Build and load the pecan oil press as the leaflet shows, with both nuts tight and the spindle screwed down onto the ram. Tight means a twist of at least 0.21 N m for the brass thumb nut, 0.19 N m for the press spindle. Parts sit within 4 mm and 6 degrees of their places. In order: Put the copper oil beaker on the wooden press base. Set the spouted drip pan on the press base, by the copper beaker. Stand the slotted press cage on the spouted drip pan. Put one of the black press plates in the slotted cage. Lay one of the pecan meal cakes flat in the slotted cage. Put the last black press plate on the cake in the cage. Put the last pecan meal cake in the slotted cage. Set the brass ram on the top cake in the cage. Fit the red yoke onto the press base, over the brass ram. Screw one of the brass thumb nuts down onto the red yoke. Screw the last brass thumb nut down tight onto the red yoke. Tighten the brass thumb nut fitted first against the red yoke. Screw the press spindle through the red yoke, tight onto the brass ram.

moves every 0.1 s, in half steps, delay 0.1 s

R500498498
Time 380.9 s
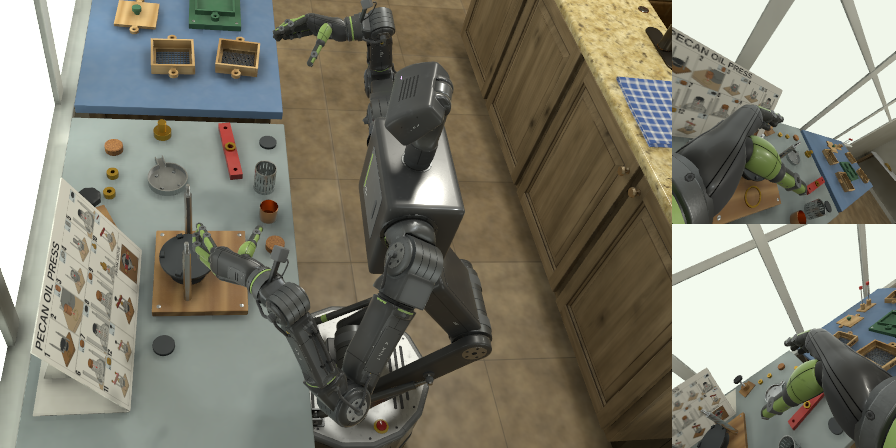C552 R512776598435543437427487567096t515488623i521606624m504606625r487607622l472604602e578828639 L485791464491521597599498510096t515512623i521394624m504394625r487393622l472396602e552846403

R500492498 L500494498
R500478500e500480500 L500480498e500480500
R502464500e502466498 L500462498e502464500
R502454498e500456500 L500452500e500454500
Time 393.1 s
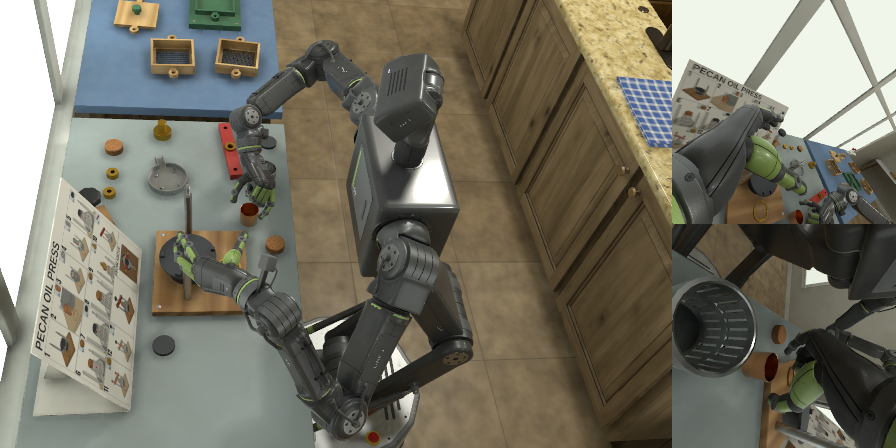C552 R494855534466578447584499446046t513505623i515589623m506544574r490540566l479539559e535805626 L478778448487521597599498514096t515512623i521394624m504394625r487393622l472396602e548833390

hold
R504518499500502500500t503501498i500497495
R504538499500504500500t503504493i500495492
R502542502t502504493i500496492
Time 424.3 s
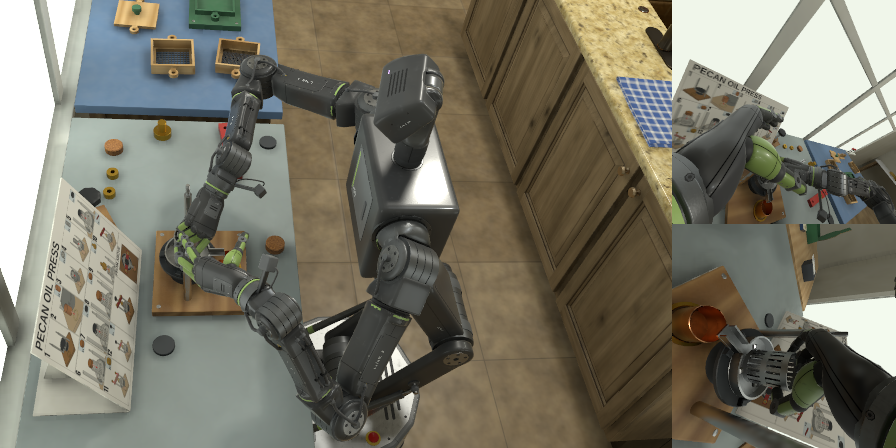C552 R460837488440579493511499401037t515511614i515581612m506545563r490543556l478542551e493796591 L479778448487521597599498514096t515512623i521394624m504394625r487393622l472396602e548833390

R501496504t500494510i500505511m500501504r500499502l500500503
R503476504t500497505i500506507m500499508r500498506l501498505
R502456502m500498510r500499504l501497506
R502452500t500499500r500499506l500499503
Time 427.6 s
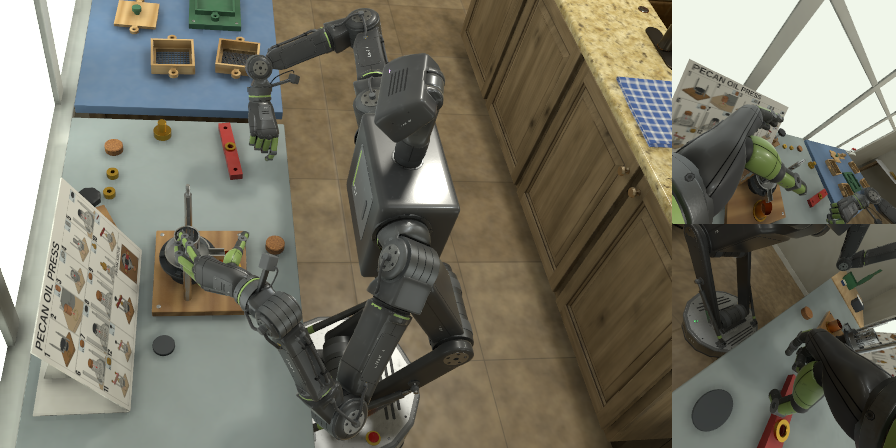C552 R500856591490599495540500408040t515509616i515584618m506544574r490540566l478539560e558782634 L479778448487521597599498514096t515512623i521394624m504394625r487393622l472396602e548833390

R514536585506494489500
R510534561506494489500
R506528536504494489500
R502514514503496493500
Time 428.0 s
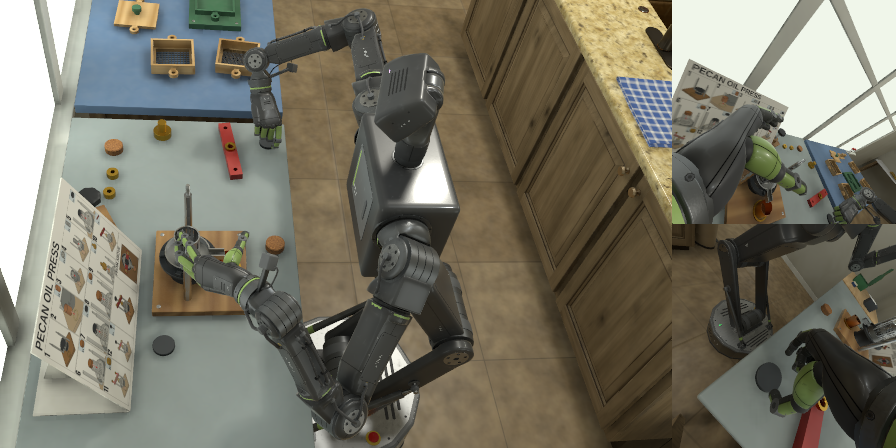C552 R503864608499600498544499410040t515509616i515584618m506544574r490540566l478539560e554784634 L479778449487522597599498514096t515512623i521394624m504394625r487393622l472396602e548833390

hold
R502498498
hold
hold
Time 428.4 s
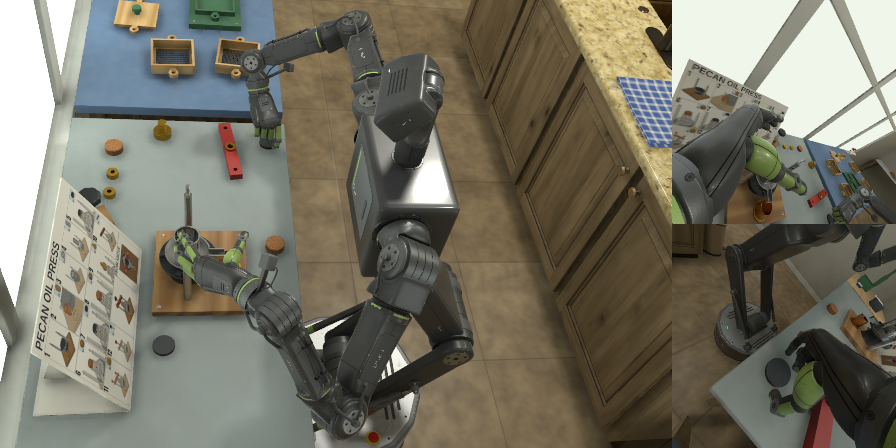C552 R503866609501600499545499411040t515509616i515584618m506544574r490540566l478539560e554784634 L479778449487521597599498514096t515512623i521394624m504394625r487393622l472396602e548833390

hold
R502496498
R503496495
hold
R502498498
hold
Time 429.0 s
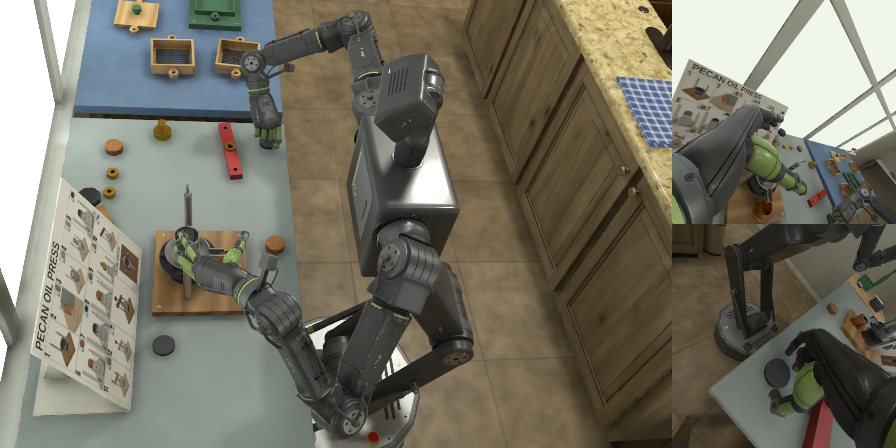C552 R503866608500600499545499411040t515509616i515584618m506544574r490540566l478539560e554784634 L479778449487521597599498514096t515512623i521394624m504394625r487393622l472396602e548833390

hold
R500510498t500505492i500496492
R500524498502500500500
R500524498t500505493i500496493
R502518498t501504496i501495496
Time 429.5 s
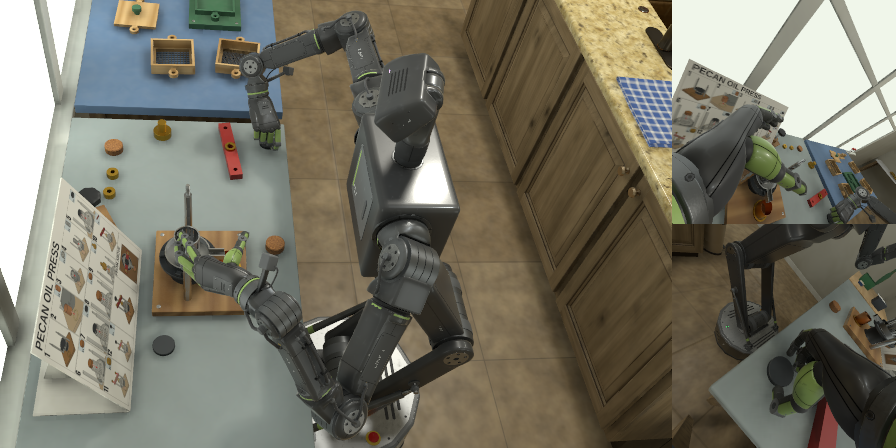C552 R502870608501600500545499411032t515514608i515580610m506544574r490540566l478539560e552785634 L479778449487521597599498514096t515512623i521394624m504394625r487393622l472396602e548833390

R502512498t501505498i501495498
R502508498t501504499i500499499
R502504500t500502500i500499500
R502504500t500505499i501495499m500500497r500500497l501501498
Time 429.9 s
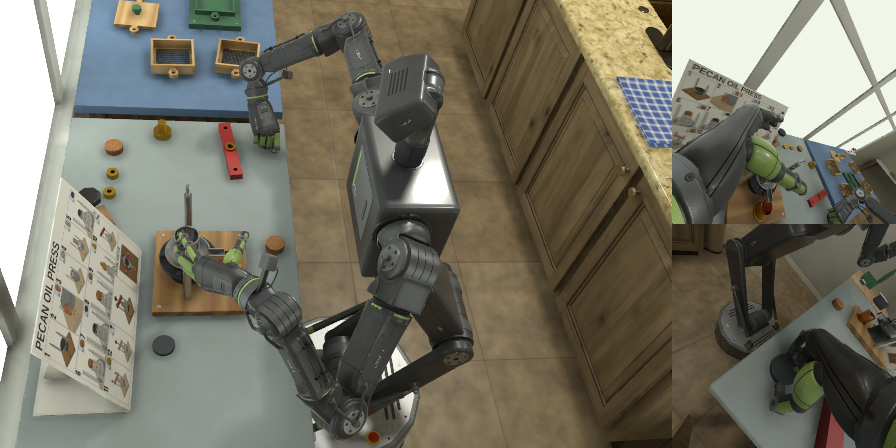C552 R502872608501600500545499411028t516517607i516578607m506544574r490540566l478539560e551786634 L479778448487521597599498514096t515512623i521394624m504394625r487393622l472396602e548833390

Rt500509498i501491498
Ri501490498m500500497r500500497l501500497
Rt500509498i501489498m500500497r500500497l500500498
R502500500i501490498m500500497r500500497l500500498
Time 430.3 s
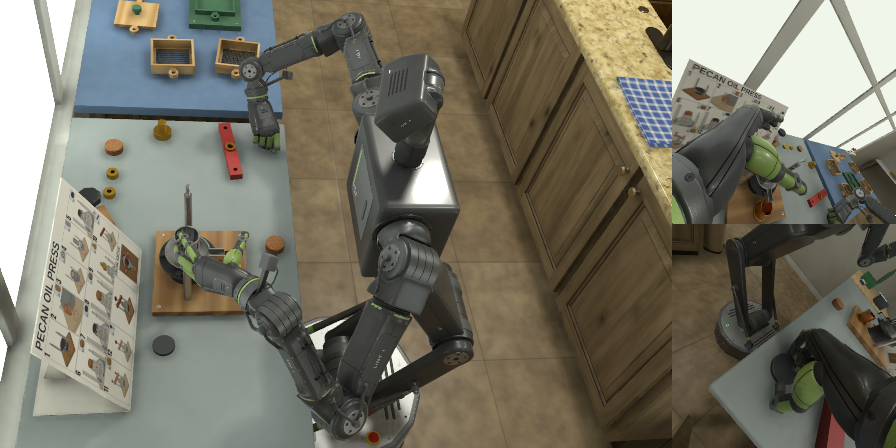C552 R502872608501600499545499411027t516519606i516577607m506544570r490540562l479539557e551786634 L479778448487521597599498514096t515512623i521394624m504394625r487393622l472396602e548833390

R502494500m500500497r500500497l501500498
R502486500m500500497r500500497l501501498
R502476500
R503468493m500500497r500501497l500500498
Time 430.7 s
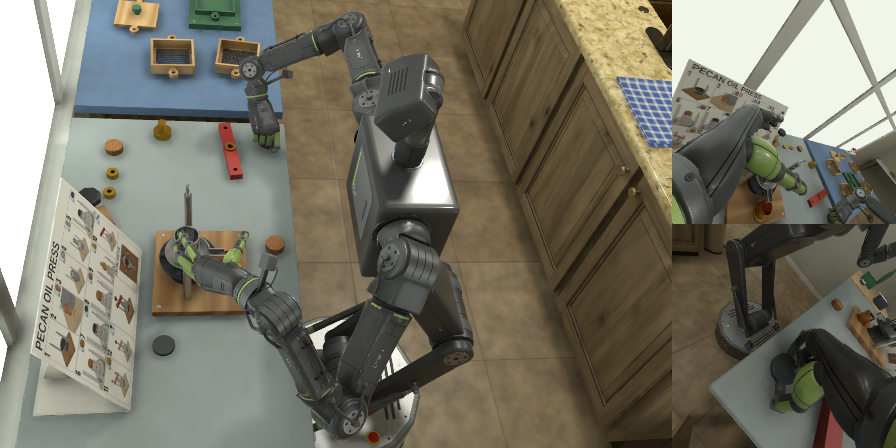C552 R502870608501600500545499411026t516519607i516578607m506544567r490540559l479540554e552785634 L478778449487522597599498514096t515512623i521394624m504394625r487393622l472396602e548833390

R499460466
R491452435m500500497l500500498
R486454413
R484458403m500501498r499501499l500501499
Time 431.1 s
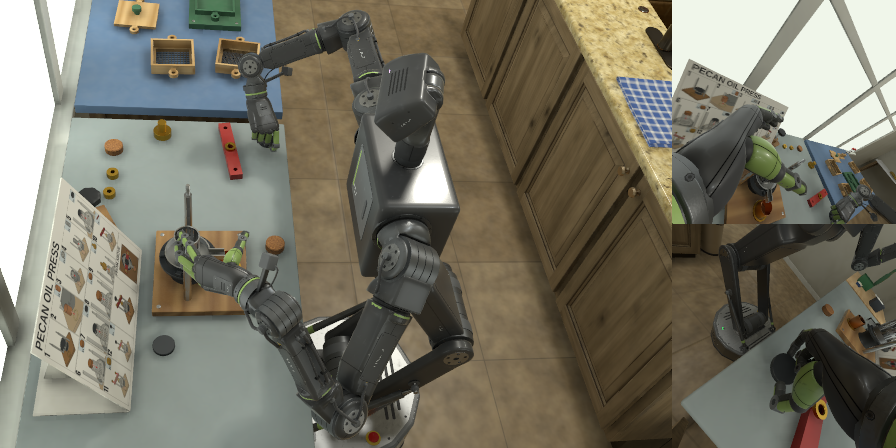C552 R501861597501600500545500411026t516519607i516578607m506544563r491541557l479540552e552785634 L479778449487522597599498514096t515512623i521394624m504394625r487393622l472396602e548833390

R485462397
R485464397
R485464397r500502499l500501499e452508490
R485464397e443506487
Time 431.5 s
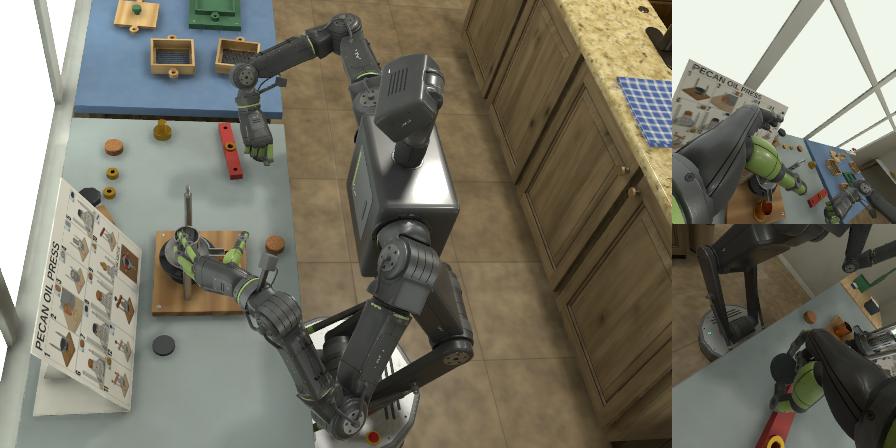C552 R497853574501600500545500411027t516519607i516578607m506545562r490542556l478541551e544787632 L479778448487521597599498514096t515512623i521394624m504394625r487393622l472396602e548833391

R485466397e438506482
R486466399e433506476
R486464399
R486464399
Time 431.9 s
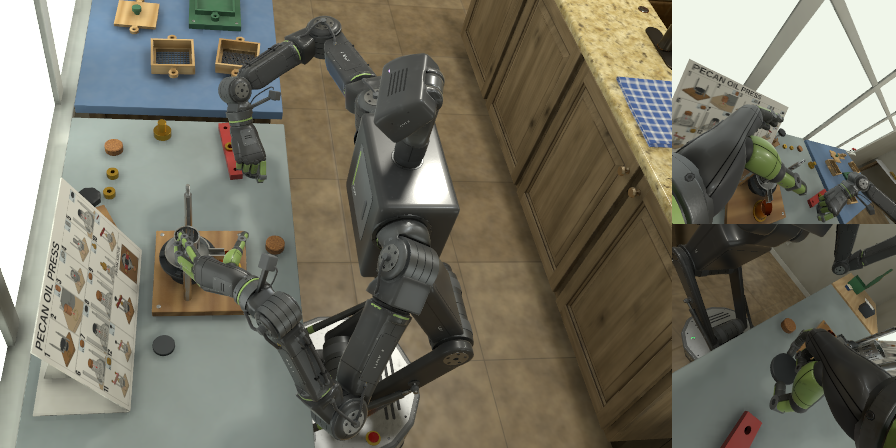C552 R493846552501600500545500411027t516519607i516578607m506545562r490543555l478542550e529788627 L479778448487521597599498514096t515512623i521394624m504394625r487393622l472396602e548833390

R486464399
R485464397
R484464399e421494440
R484464399e425484435
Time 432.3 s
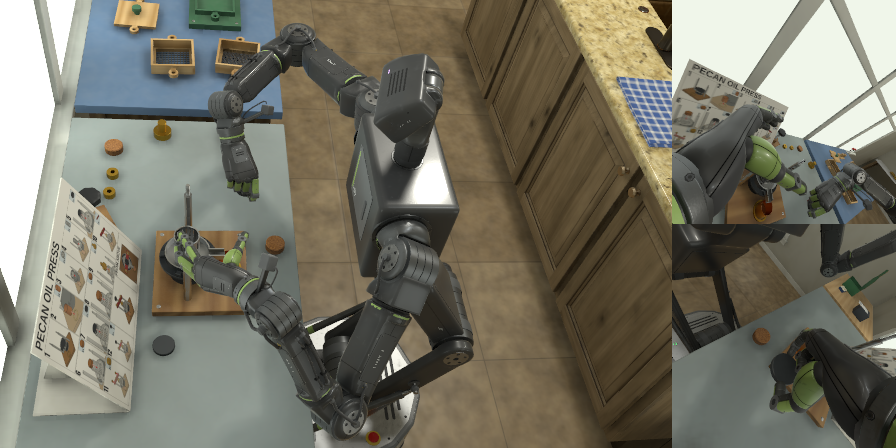C552 R490839529501600500545500411027t516519607i516578607m506545562r490543555l478542550e511788615 L479778448487521597599498514096t515512623i521394624m504394625r487393622l472396602e548833390

R486466399
R486466399
R478464400
R470466404
